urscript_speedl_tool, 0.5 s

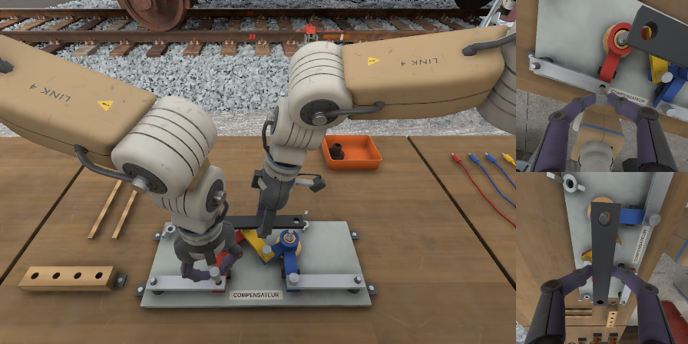R 6 426 282, -21 98 -3, 1 -3 -100, 21, tips 0 -19 145, 0 19 146. L -80 453 191, 0 100 0, 93 0 38, 13, tips 0 14 145, 0 -15 146. Base. Head 0 45. Camera 540, 0 71 71, 100 0 0

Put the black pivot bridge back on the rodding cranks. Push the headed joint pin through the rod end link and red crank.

speedl(in_tool([-0.007, -0.002, 0.042, 0.00, 0.01, 0.01]), a=5) # right
rq_move(241) # right
set_thumb([0.000, 0.000, 0.000]) # right
set_index([0.000, 0.000, 0.000]) # right
speedl(in_tool([0.000, 0.001, 0.000, 0.00, 0.00, 0.00]), a=5) # left
rq_move(255) # left
set_thumb([0.000, 0.000, 0.000]) # left
set_index([0.000, 0.000, 0.000]) # left
set_base([0.000, 0.000, 0.000])
set_head([0.00, 0.00])
